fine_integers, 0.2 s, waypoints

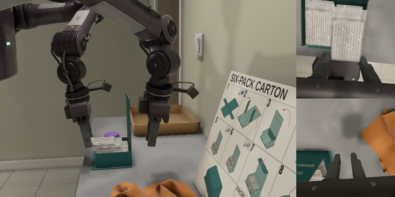R 510 -206 109, -13 17 -98, -4 -98 -17, 21. L 347 -77 79, 17 -1 -99, -5 -100 0, 56. Base. Camera 359 -986 373, 18 97 -19, 98 -19 -2
51013,-20607,10922,-29625,472,1962,2082,34658,-7739,7854,31245,-783,2702,5605,0,0,0

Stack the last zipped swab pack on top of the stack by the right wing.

51019,-20620,10915,-29626,470,1969,2082,34702,-7792,7320,31251,-789,2703,5106,-1,6,-1
